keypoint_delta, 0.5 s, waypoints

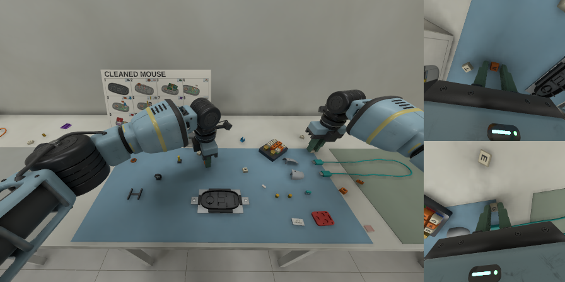R 410 439 426, -2 100 0, 100 2 5, 17. L -20 441 363, 0 100 0, 30 0 -95, 27. Base. Head 0 43. Camera 456, 0 68 73, 100 0 0

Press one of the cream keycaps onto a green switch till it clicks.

R500500500505500501496499500 L501497500496500506500500494 B500500500 E502496
